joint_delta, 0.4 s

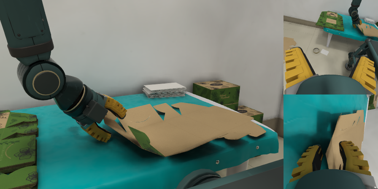R joints 45 100 -30 67 -44 37 -99, 142 -520 387, -70 -24 -67, -66 -16 74, 38. L joints 42 88 21 87 25 38 33, 463 58 572, -2 -92 -39, -100 0 5, 87. Torso joints 31. Camera 277 -23 604, -38 -88 -28, -92 39 -1

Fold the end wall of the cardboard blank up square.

R567472546448514525415462 L500500500500500500500501
